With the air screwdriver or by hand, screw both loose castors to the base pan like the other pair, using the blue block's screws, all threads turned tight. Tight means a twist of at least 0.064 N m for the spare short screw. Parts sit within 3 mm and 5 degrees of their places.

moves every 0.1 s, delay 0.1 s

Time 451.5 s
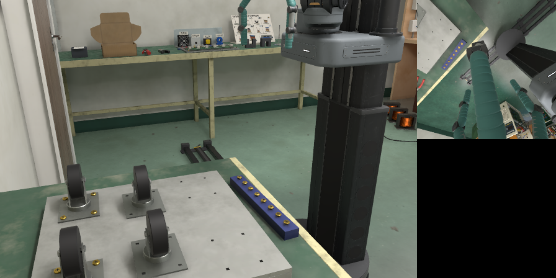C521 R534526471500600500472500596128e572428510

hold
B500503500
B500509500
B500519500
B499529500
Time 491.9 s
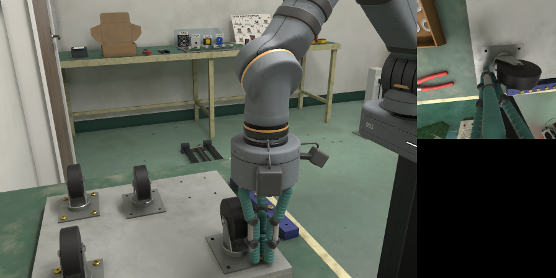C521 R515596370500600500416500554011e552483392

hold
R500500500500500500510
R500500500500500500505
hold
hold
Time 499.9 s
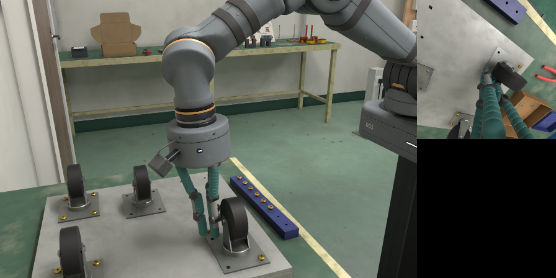C521 R494593384509600499600491504011e539494400

R500504500
R500504500
R500503500
R500503500
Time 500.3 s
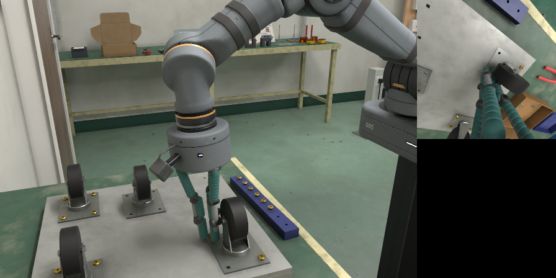C521 R494595384509600499600491503011e539495400

hold
hold
R500501500
R500499500
hold
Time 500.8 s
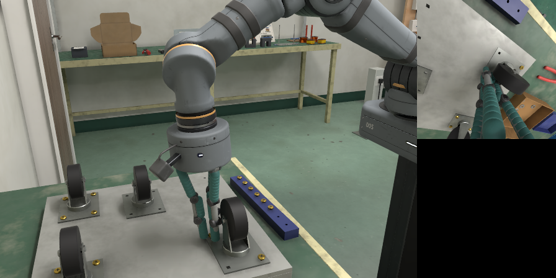C521 R494595384509600499600491503011e539495400

hold
R500500501
hold
R500501500
R500502500
R500503500
R500503500
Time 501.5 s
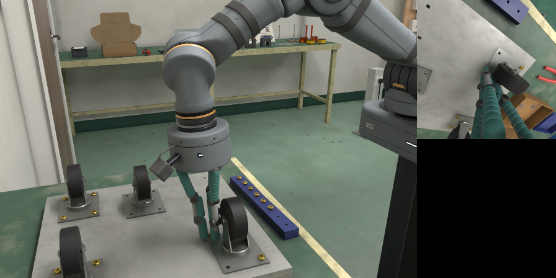C521 R494595384509600499600491503011e539495400

hold
hold
R500501500
R500499500
hold
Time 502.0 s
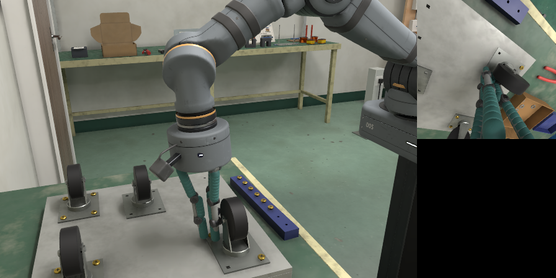C521 R494595384509600499600491503011e539495400

R500499500
hold
R499501500
R500502500
R500502500
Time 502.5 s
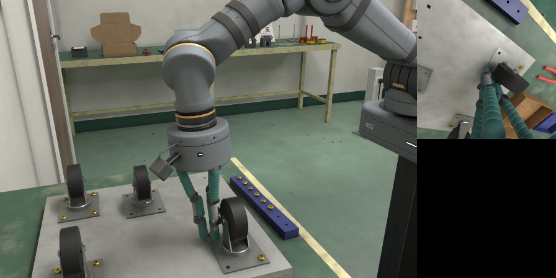C521 R494595384509600499600491504011e539495400

R500503500
hold
hold
R500501500
R500499500
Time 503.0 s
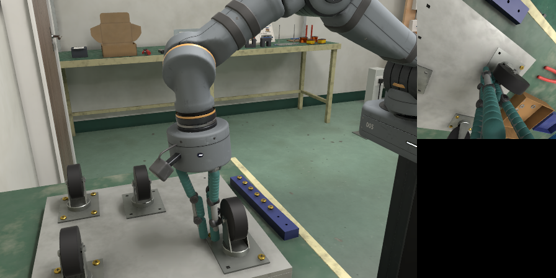C521 R494595384509600499600491503011e538495400

hold
hold
hold
hold
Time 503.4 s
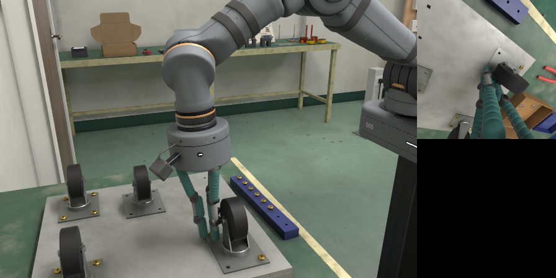C521 R494595384509600499600491504011e539495400

R500501500
R500502500
R500503500
R500503500
hold
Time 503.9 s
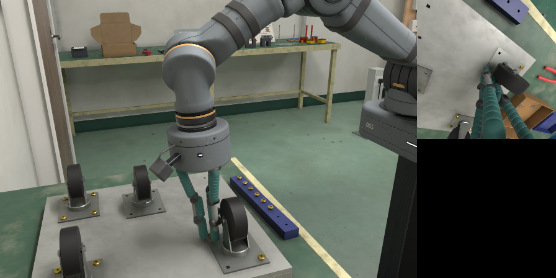C521 R494595384509600499600491504011e538495400

hold
R500501500
R500499500
hold
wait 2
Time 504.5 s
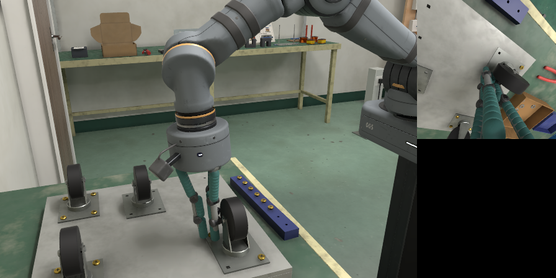C521 R494595384509600499600491504011e539495400

hold
R500501499
R500502499
R500503500
R500503500
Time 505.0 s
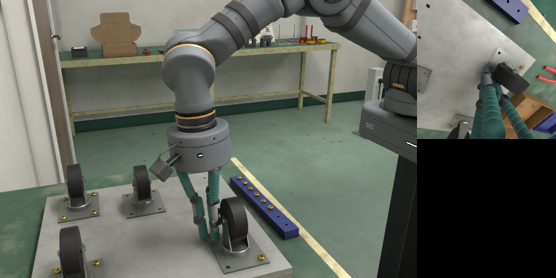C521 R494595384509600499600491503011e538495400

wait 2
R500501500
R500499500
hold
R499499500
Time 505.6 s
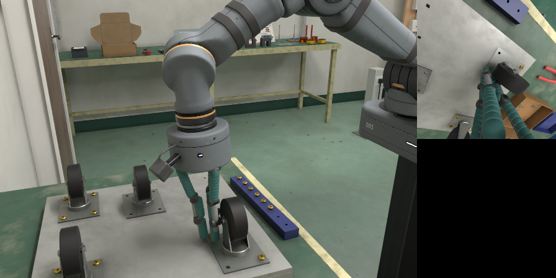C521 R494595384509600499600491504011e539495400

hold
hold
R500502500
R500503500
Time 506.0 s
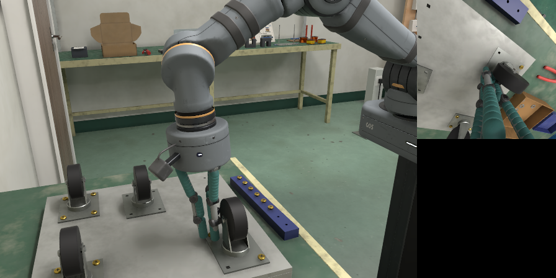C521 R494595384509600499600491504011e538495400

hold
R500503500
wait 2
R500501500
R500499500
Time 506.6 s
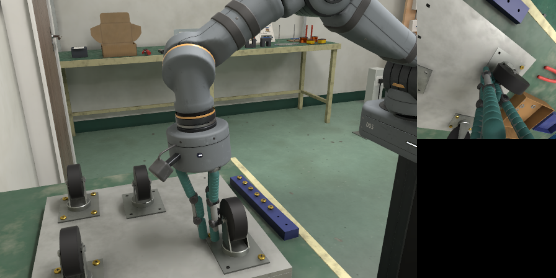C521 R494595384509600499600491504011e538495400

hold
R500499501
hold
R500501500
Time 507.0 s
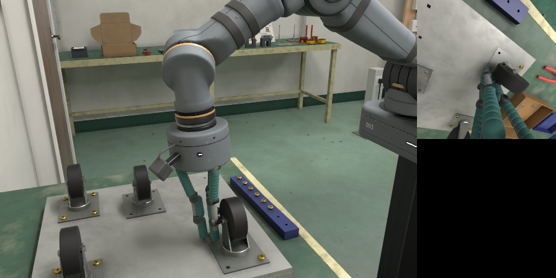C521 R494595384509600499600491504011e538495400

R500502500
R500502500
R500502500
R500503500
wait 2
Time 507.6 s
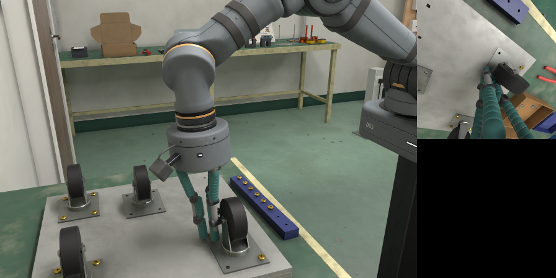C521 R494595384509600499600492503011e538495400

R500501500
R500500500
R500499500
hold
hold
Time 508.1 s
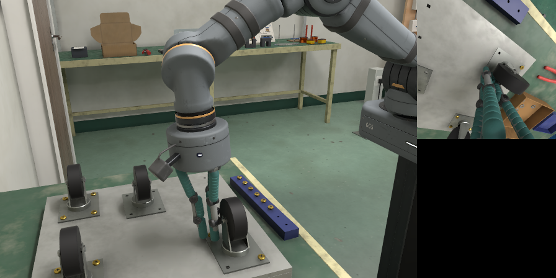C521 R494595384509600499600491504011e538495400

hold
R499502500
R500503500
hold
R500503500
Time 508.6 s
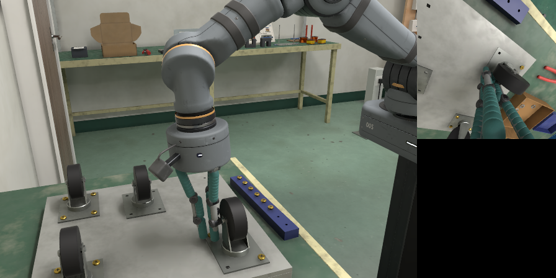C521 R494595384509600499600491504011e538495400

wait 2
R500501500
R500499500
hold
R500499501
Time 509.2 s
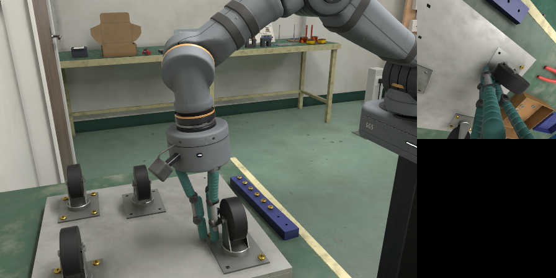C521 R494595384509600499600491503011e538495400

hold
hold
R500502500
R500503500
